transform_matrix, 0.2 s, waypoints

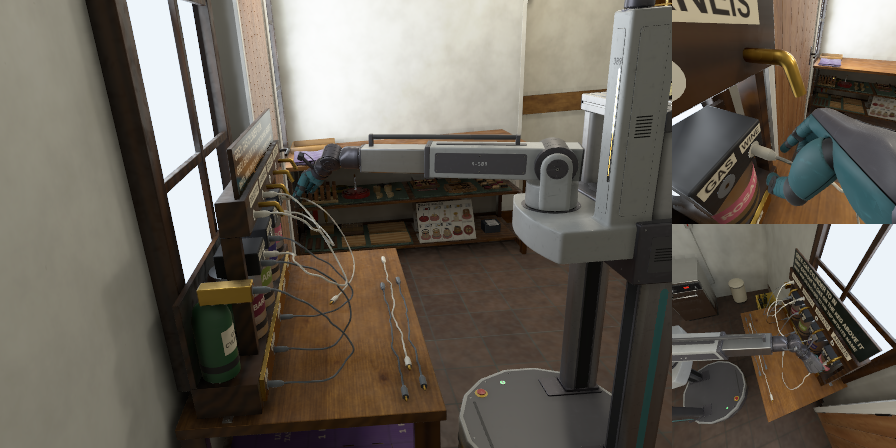R 822 -291 299, 61 4 -79, 7 -100 0, 16, tips 15 23 122, 15 72 123, 6 36 87, -9 31 78, -18 32 70. Base. Camera 657 1387 798, 2 -94 -34, -100 1 -8
matrix: 0.791 0.071 0.607 0.822 0.058 -0.997 0.041 -0.291 0.609 0.003 -0.793 0.299; gripper: 0.016; thumb: 0.015 0.023 0.122; index: 0.015 0.072 0.123; middle: 0.006 0.036 0.087; ring: -0.009 0.031 0.078; little: -0.018 0.032 0.070
base: 0.000 0.000 0.000

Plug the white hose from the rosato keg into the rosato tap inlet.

matrix: 0.791 0.071 0.607 0.804 0.058 -0.997 0.041 -0.291 0.609 0.003 -0.793 0.309; thumb: 0.015 0.022 0.122; ring: -0.009 0.031 0.077; little: -0.018 0.032 0.071
